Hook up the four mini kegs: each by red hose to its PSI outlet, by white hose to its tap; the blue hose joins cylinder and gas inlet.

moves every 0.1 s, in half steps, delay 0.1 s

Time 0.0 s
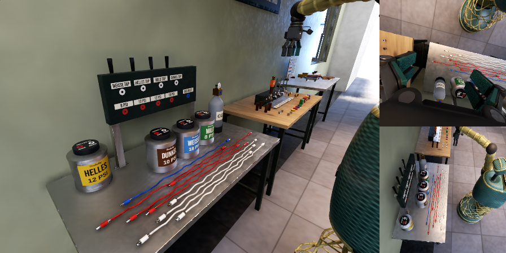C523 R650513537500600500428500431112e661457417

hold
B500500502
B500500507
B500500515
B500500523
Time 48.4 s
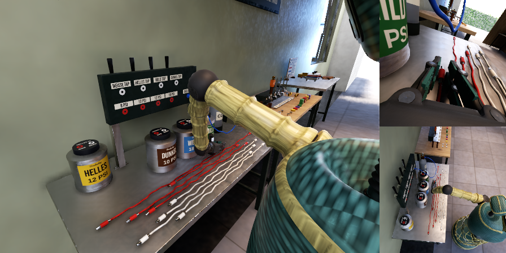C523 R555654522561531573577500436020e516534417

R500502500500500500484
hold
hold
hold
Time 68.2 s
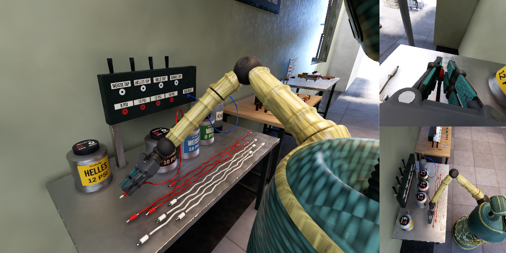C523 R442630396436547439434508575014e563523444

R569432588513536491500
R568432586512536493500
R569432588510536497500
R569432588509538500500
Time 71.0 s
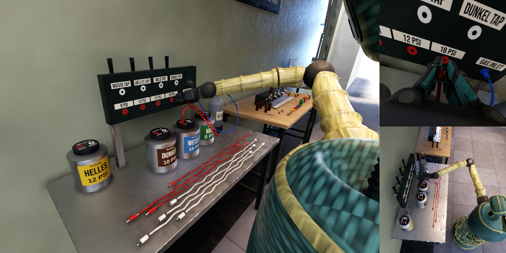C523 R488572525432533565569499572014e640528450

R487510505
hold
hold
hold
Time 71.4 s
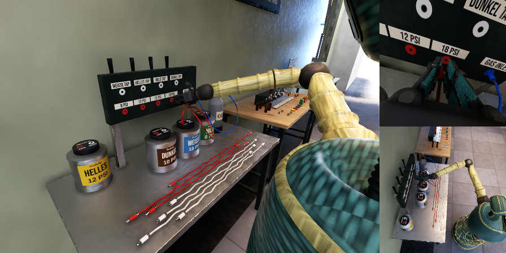C523 R485574526431533565569499573014e637530452

hold
hold
hold
hold
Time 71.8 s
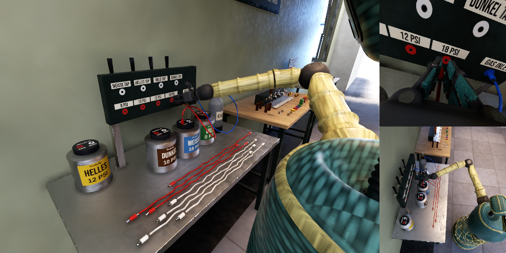C523 R485574526431533565569499573014e637530452

hold
hold
hold
R494498510
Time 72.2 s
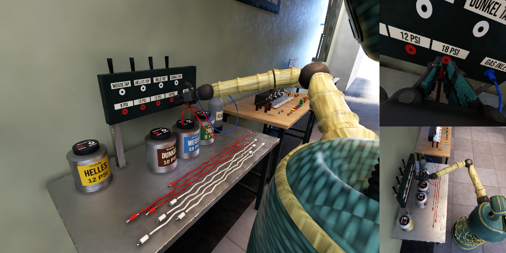C523 R485574526431533565569499573014e637530452

R488498523
R485500527
R486500524500502500500
R487498518
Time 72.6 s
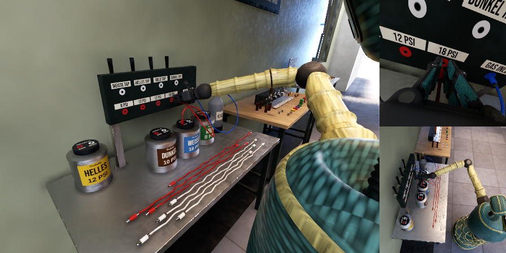C523 R483574531431533565569499573014e634529452

R489498513
R490498508
R490498508
R489500506
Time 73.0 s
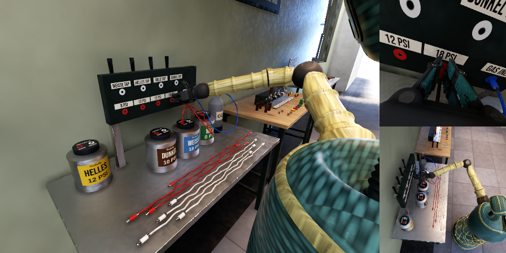C523 R481574534432533566569499572014e630529453

R489500506
hold
hold
hold
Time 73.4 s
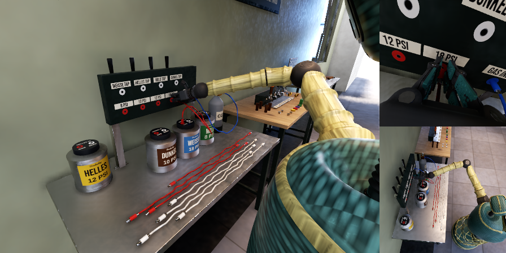C523 R480574534432533566569499572014e628528453

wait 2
R490500508501500502500
R484502513502500504500
R481502515505500504500
R481502515
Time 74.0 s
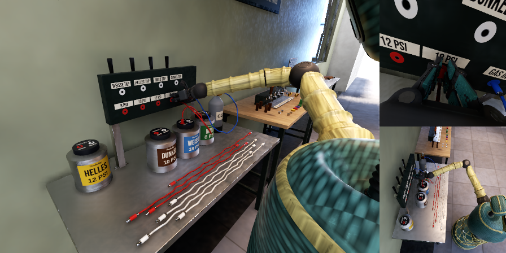C523 R479574536432532566569500572014e627529454

R478502519
R478502519505500504500
R481504515508500510500
R484502516512500514500
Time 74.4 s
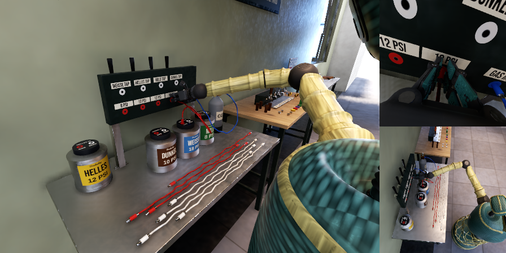C523 R478574536431530566569500572014e626531454

R484502516511500512500
hold
hold
hold
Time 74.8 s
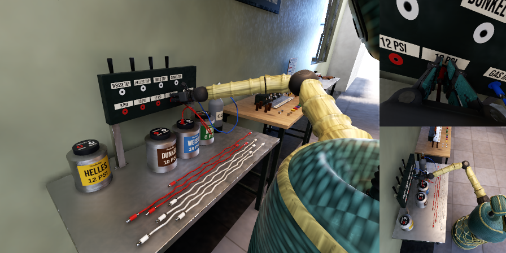C523 R478574536430524567569500572014e629538456

hold
R489500509
R495500503501500502500
R499500498
R500500496500500500500
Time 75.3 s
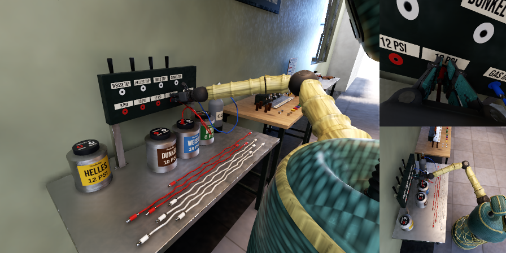C523 R478574536430524567569500572014e630538456

R501498497
R503498496500500500517
hold
hold
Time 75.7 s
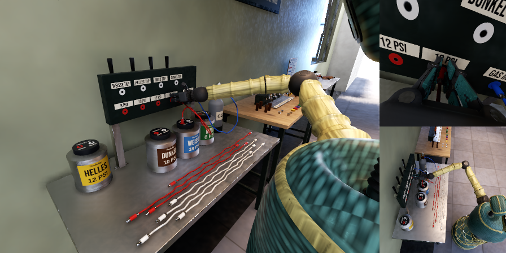C523 R478574536430524567569500572015e630539457

hold
hold
R505494493
R511486483
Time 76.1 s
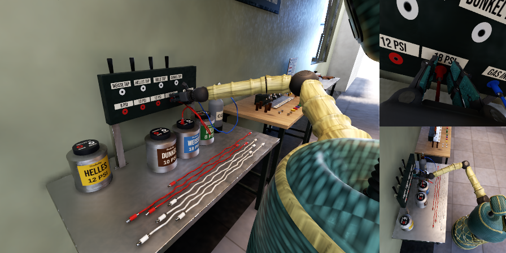C523 R479574536430524567569500572031e631539456

R528476468
R545470457499498498500
R564464442
R576464431500500500500
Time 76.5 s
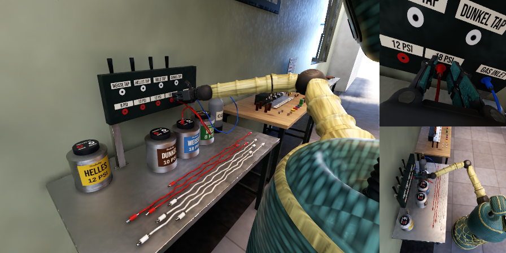C523 R485570530430524567569500572031e638536454

R586472420
R592476415
R596478413499498503500
R593478412500494504500
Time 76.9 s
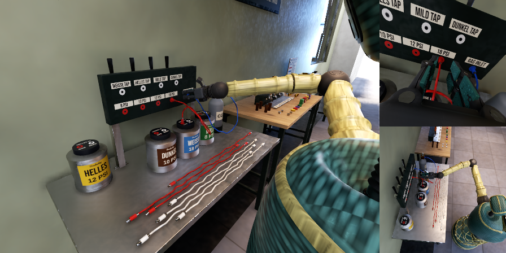C523 R503564513430524567569500572031e660538447

R587482418501486513500
R579486424503480521500
R574488432506474527500
R567488435508468532500
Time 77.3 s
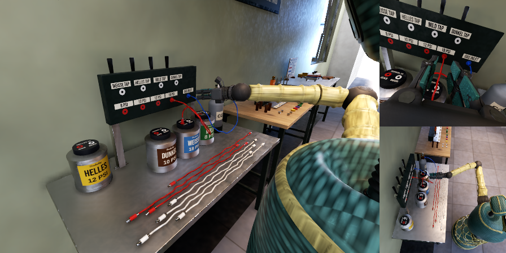C523 R522560496423516561562505578031e684556437

R563490436510466535500
R557494441512468530500
R546498454512474521500
R536498462510478518500
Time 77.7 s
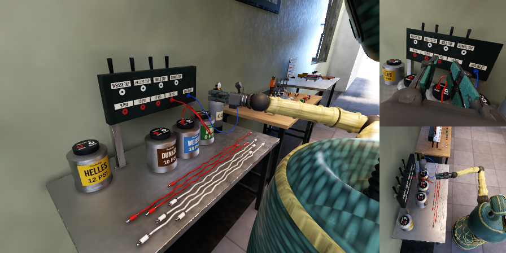C523 R535558482410494542542510590031e701583425

R533498464509478516500
R537496464510480515500
R534508454515476515500
R526528440522466515500
